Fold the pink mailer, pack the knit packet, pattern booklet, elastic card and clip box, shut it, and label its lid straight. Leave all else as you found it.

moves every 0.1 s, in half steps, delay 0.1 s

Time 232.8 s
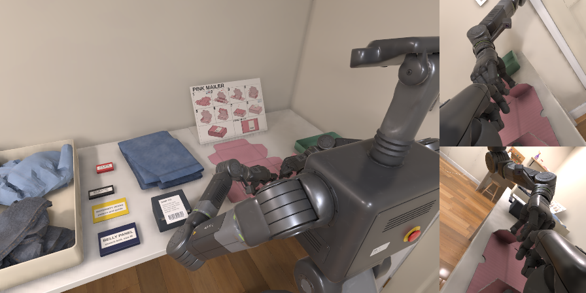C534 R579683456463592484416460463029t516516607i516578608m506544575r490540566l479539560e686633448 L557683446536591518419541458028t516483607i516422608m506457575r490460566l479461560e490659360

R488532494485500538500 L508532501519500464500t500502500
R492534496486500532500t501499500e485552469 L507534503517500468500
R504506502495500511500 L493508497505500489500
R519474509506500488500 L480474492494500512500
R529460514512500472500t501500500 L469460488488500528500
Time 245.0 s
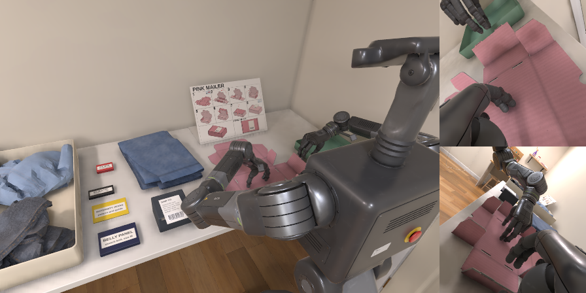C534 R608675493467594487414465463038t515519624i524572625m506572625r490540566l478539560e687626451 L551692467499600500418499442078t515500624i523407625m506408624r490460566l478461560e496649387

R484546494t500499500i500502500m500501500r500500501l501500500 Lm500495502
R476558490m500501500 Lm500494502
R477556492i500502500
R482536496 Li501497500m499493502
hold
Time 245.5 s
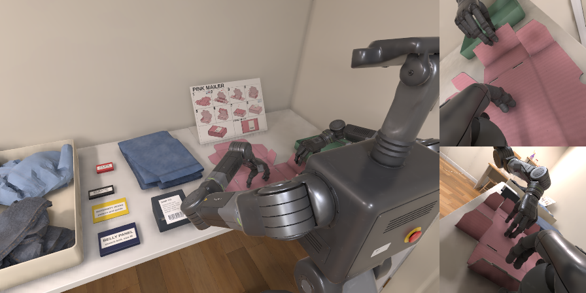C534 R605685492465592485415462463035t515522624i524572625m506572625r490540566l479539559e683631451 L551692467500600501418500442078t515500624i524407626m507408625r490460566l478461560e496650386

R498502501 Li501496500m499492502
hold
Li500496499m499491502
Li500499499m499490502
Li499502500
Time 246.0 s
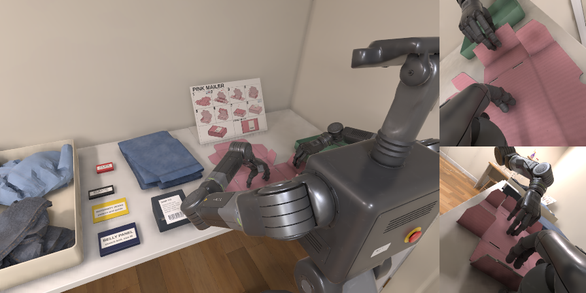C534 R604687492465593485415462463036t515521624i524572625m506572625r490540566l479539559e682632451 L551692467500600501418500442079t515500624i524404626m506409625r490460566l478461560e496650386

R496500505 Lm499489502
Lm499488502
Li500501500
Lm499487502
Lm499486502
hold
Rt500504500i500497500m500497500 Lm499485502
Rt500505500i500495500m500496500
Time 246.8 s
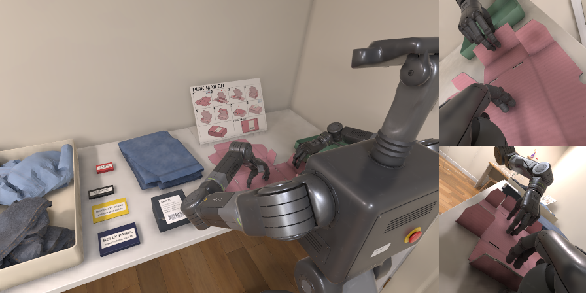C534 R604687492465593485415462463036t515521624i524572625m506572625r490540566l479539559e681632451 L551692467499600501419500442078t515501624i524406625m506408625r490460566l478461560e496650386

Rm500496500 Lm499484501
Rt500504500i500495500m500496500
Rt500503500i500495500m500496500 Lm499484501
Rt500503500m500496500 Lm499483501
Rt500503500i500495500m500496500
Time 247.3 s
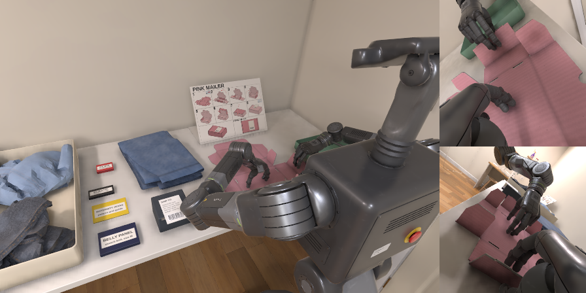C534 R604687492465593485415462463022t515528624i524565625m506566625r490540566l479539559e681632451 L551692467499600501419500442079t515501624i524406625m506407625r490460566l478461560e496650386

Rt500503500i500495500m500496500
Rt500503500i500495500m500496500 Lm498483501
Rt500504500i500495500m500496500
Rt500504500i500495500m500496500 Lm498482501
Rt500504500i500495500m500496500
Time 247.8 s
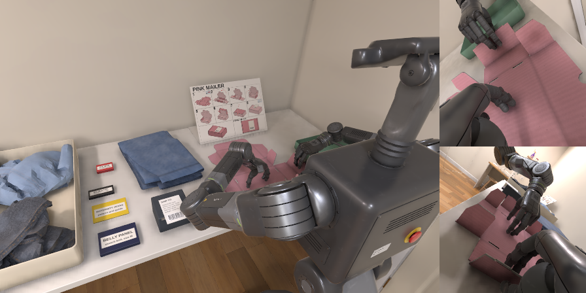C534 R604687492465593485415462463011t515532624i524558625m506560625r490540566l479539559e681632451 L551692467499600501419500442079t515501624i524406625m506407625r490460566l478461560e496650386

Rt500504500i500495500m500496500 Lm498482500
Rt499504500i500495500m500496500
Rt499499500m500495500 Lm498482500
Rm500495500 Lm498481500
Rt500505498i499497498m500499499r500500499
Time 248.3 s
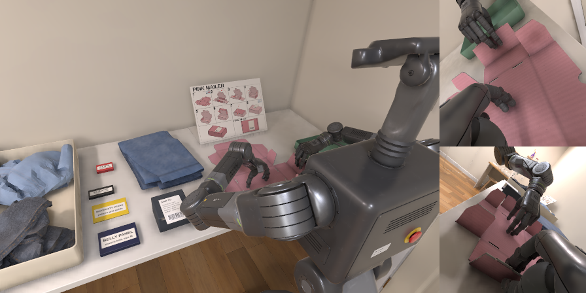C534 R604687492465593485415462463002t515535625i524552626m506553625r490540566l479539559e681632451 L551692467499600501418500442079t515501624i524406625m506407625r490460566l478461560e496650386

Rt501514496i498494497m500497497r500500497l500500498
Rt502521493i497492496m499495496l500500497
Ri497490496m499494496r500500497 Lm499485500
Rr500500497l501501497
Rr500500497 Lm499486500
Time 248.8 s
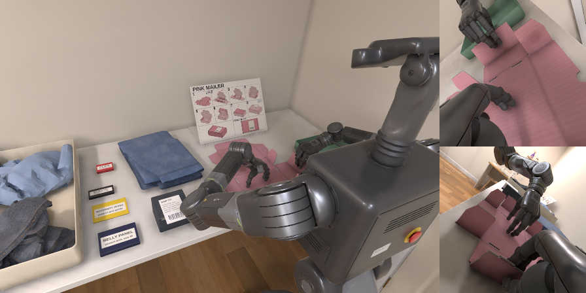C534 R604687492465593485415462463000t514538624i524551625m505552624r490540563l479539557e681632451 L551692467500600501419500442081t515501624i524406625m506403625r490460566l478461560e496650386

Rr500500497l501501498 Lm499487500
Rr500500497l500500498
hold
Rm500494497r500501497l500500498 Lm499488501
Lm499489501
hold
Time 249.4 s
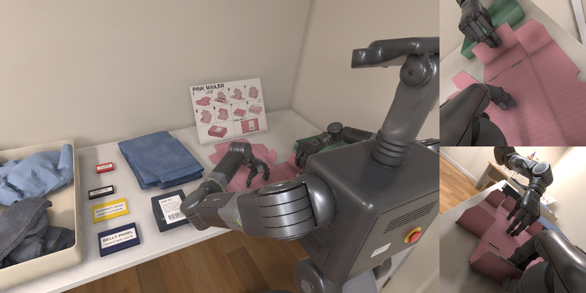C534 R604687492465593485415462463000t514538624i524551625m506552624r490540558l479540553e681632451 L551692467500600501419500442081t515501624i524406625m506403625r490460566l478461560e496650386

Ri497489495r500501499l500501499
Lm499490501
R496496501502500496500
R489480498507500483500r500501499l500501499e509472509
R481462494512500472500e510456515 Lm500491501
R474454491515500465500
R469456488515500462500 Lm500491502
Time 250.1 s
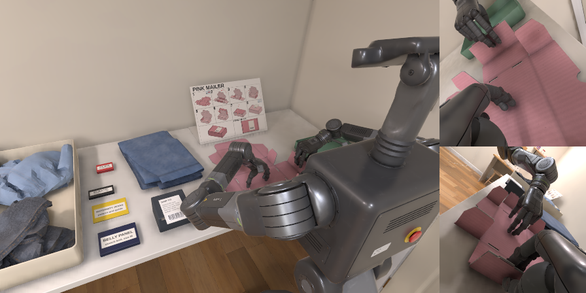C534 R602684491474596489412472462000t515538624i525550625m506552624r490542556l478542551e683628453 L551692467500600501419500442081t515501624i524406625m506404625r490460566l478461560e496650386

R465458485515500462500 Lm499492502
R461458483515500462500 Lm499493502
R457464481515500462500
R455468481515500462500 Lm499494502
R452474480515500462500
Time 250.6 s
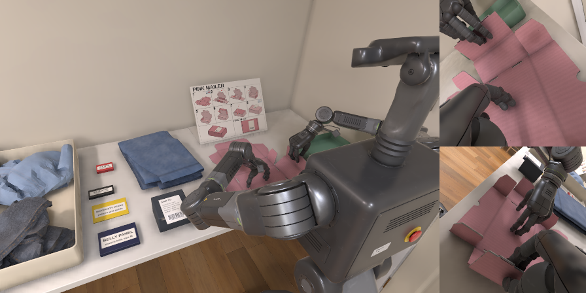C534 R596675488505600502408506461000t515538624i525550625m506552624r490542556l478542551e678620459 L551692467500600501419501442081t515501624i524406625m506403625r490460566l478461560e496649386

R451478479515500462500 Lm499495502
R448484478515500462500e422476536 Lm499496502
R458490483512500472500
R497500500504500492500 Lm500497502
R536510516495500513500
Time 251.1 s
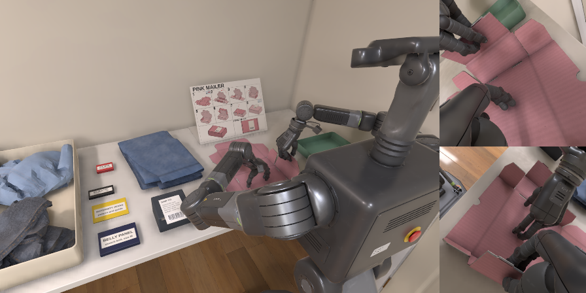C534 R585670484534593515415537463000t515538624i525550625m506552624r490542556l478542551e662615467 L551692467500600501419501442081t515501624i524406625m506403625r490460566l478461560e496650386

R558520527490500527500 Lm499499502
R555526525488500528500 Lm499500502
R533518516491500519500 Lm499500502
R512508506 Lm500500501
hold
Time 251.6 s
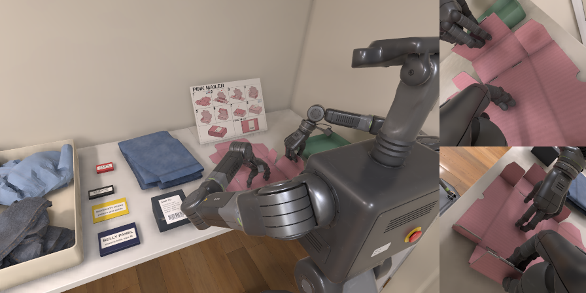C534 R595675488519598509410521462000t515538624i525550625m506552624r490542556l478542551e674618462 L552692468500600501419501442081t515501624i524406625m506403625r490460566l478461560e496650386

R497500500 Lm500500502
Lm500501502
Rt502516494m500495497r499501500 Lm500502502
Rt501507498i498495498m500498499r500501500
Rt500499500i500501500m500501500r500499500 Lm500502502
Rt500499500r500499500 Lm500503502
Rt500499500i500502500m500502500
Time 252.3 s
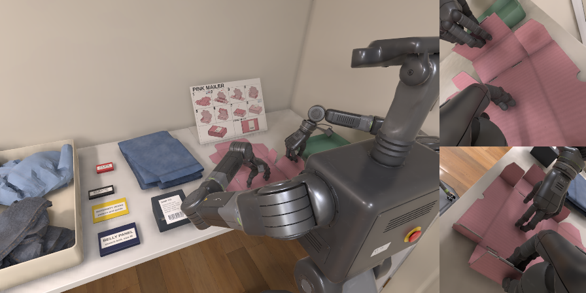C534 R595675488519598508410521462001t515536624i525551625m506553624r490542556l478542551e674618462 L552692468500600501419500442081t515501624i524406625m506403625r490460566l478461560e496650386

Rt500499500i500502500m500502500
Rt500497500i500504500m500504500 Lm500504503
Rt500490500i500513500m500510501r500500503l500498504
Rt501485500i500517500m500516501r500499503l500499503
Ri500516500m500514501r500499507l501498506 Lm500504502
Ri499509500l501500503 Lm500505502
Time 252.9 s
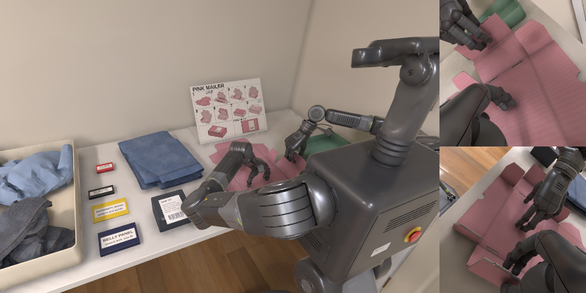C534 R595675488519598508410521461021t515527624i525563625m506563625r490541558l478541553e674618462 L552692468500600501419501442081t515501624i524406625m506404625r490460566l478461560e496650387

Rt500499500m500504500l500500503
Rr500500502l500500502
Rr500500502
Rr500500502 Lm500505502
R497486500l501500501
R496464498500500503500 Lm500506502
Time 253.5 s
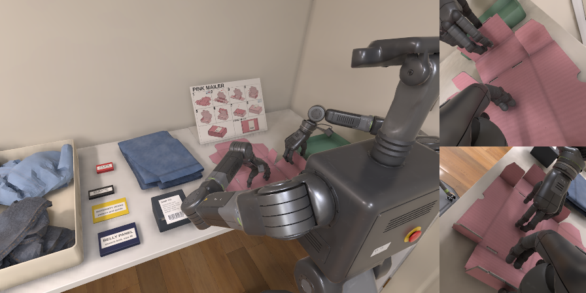C534 R595675488519598508410521461036t515521624i524572625m506572625r490540565l478540558e674618462 L552692468500600501419501442081t515501624i524406625m506404625r490460566l478461560e496650386

R493446497498500504500l500499501
R495442496499500506500l500499501
R501456467507498510500
R510476424519496516500e571484465
R514496392527494520500e591486448 Lm500506502
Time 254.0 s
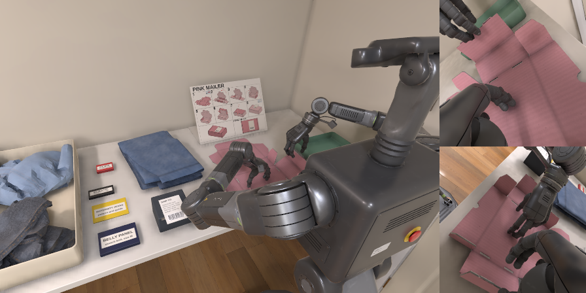C534 R594664486515598509409517461036t515521624i524572625m506572625r490541566l478539560e676615461 L552692468500600501419501442081t515501624i524406625m506405625r490460566l478461560e496650387

R516504384531494522500
R506530395532494514500 Lm500507502
R495558410534494503500
R486584439527494496500 Lm501507502
R486594470518496494500
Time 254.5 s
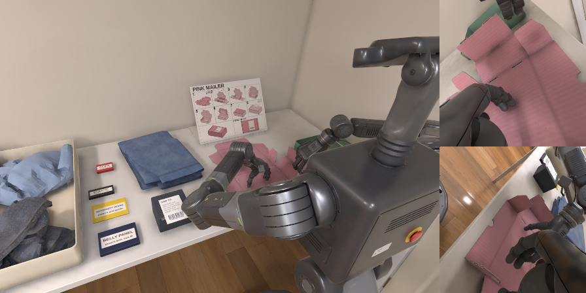C534 R597669463502594535409516461036t515521624i524572625m506572625r490541566l478539560e693614451 L552692468500600501419501442080t515501624i524406625m506405625r490460566l478461560e496650387

R491574491
R497540500
Lm501508502
R498500501
hold
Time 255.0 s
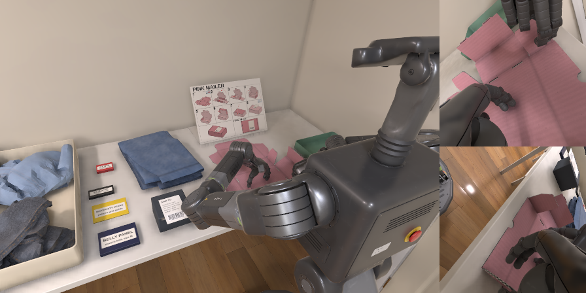C534 R595683459503591542410521461036t515521624i524572625m506572625r490541566l479539560e690621450 L552692468500600501419501442080t515501624i524406625m506405625r490460566l478461560e496650387

hold
hold
R497498500
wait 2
Rt500501500i500499500 Lm500508502
Rt500505500i500496500m500496500
Lm500509502
Rt500505500i500496500m500496500
Rt500504500i500496500m500496500
Rt500504500i500496500m500496500
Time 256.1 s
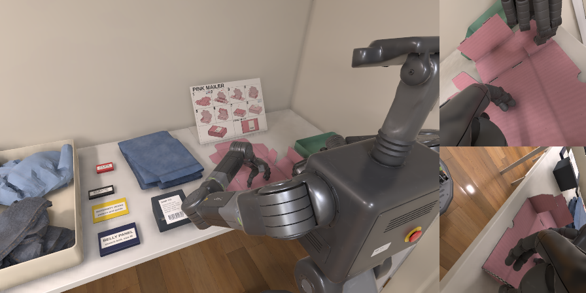C534 R595683459503591542410521461027t515526624i524568625m506568625r490541566l479539560e690621450 L552692468500600501419501442080t515501624i524406625m506405625r490460566l478461560e496650387

Rt500504500i500496500m500496500
Rt500504500i500495500m500496500
Rt500504500i500495500m500496500
Rt500504500i500495500m500496500
Rt500505500i500495500m500496500
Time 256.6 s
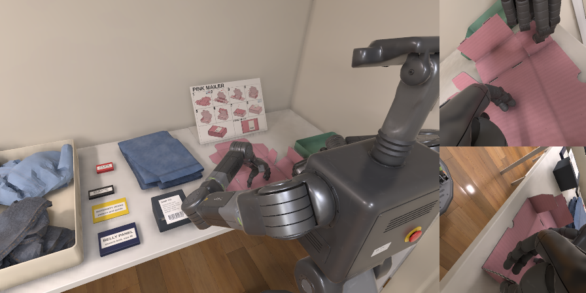C534 R595683459503591542410521461014t515532625i524560625m506562625r490541566l479539560e690621450 L552692468500600501419501442080t515501624i524406625m506405625r490460566l478461560e496650387

Rt500505500i500495500m500496500 Lm501509501
Rt499505500i500495500m500496500
Rt499505500i500495500m500496500
R498498501t500505500i500495500m500496500
Rt500501500i500499500m500496501
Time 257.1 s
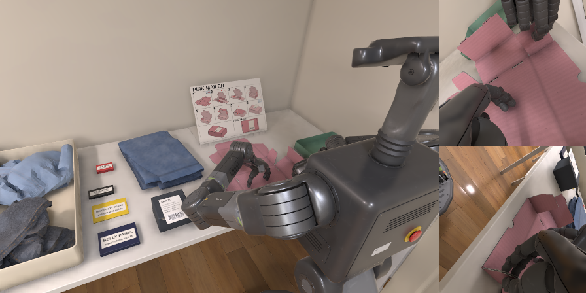C534 R595683459503591542410521461002t515538625i524554626m506556625r490541566l479539560e690621450 L552692468500600501419501442080t515501624i524406625m506405625r490460566l478461560e497650387

Rm500496500 Lm501509502
Rt500508498i499495499m500499499
Rt501516495i498492497m500497497r500500498l500501498
Rt502523491i497488495m500494495r500500497l501500497
Rt502522491m499492496l501501497
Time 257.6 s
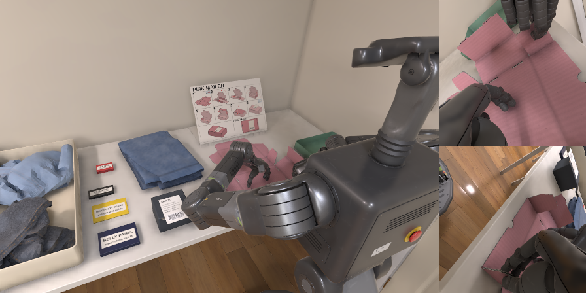C534 R595683459503591542410521461000t515540625i524553626m506554625r490541565l478539559e690621450 L552692468500600501419501442080t515501624i524406625m506405625r490460566l478461560e496650387

R498500501i496487495m499492496r500500497l501501497
Rr500500497
R500500503l500500498
Rr500500497l500500498
hold
R499500506r500501497l500501498
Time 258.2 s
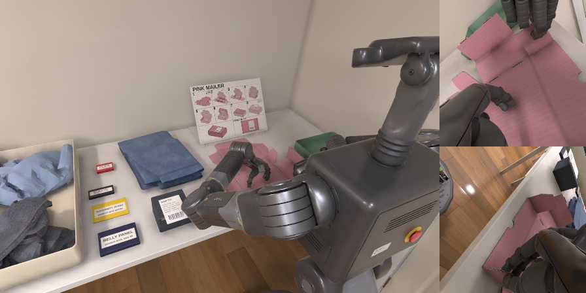C534 R595683459503591542410521461000t515540625i523553626m506553624r490540560l479540554e690621450 L552692468500600501419501442080t515501624i524406625m506405625r490460566l478461560e496650387

hold
R499500506 Lm500510502
R499500506r500501498l500501498
hold
R495494513496502498500 Lm501510502
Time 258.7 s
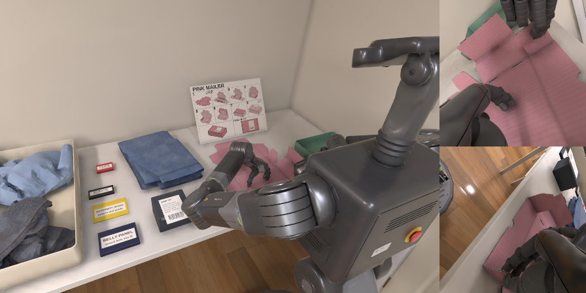C534 R596683459503591542410521461000t515540625i524553626m506553624r490541557l478541552e691621450 L552692468500600501419501442080t515501624i524406625m506405625r490460566l478461560e497650387

R489486525489502495500
R482482537485504493500
R480482544484504492500
R479486547484504492500
R478490548483504493500
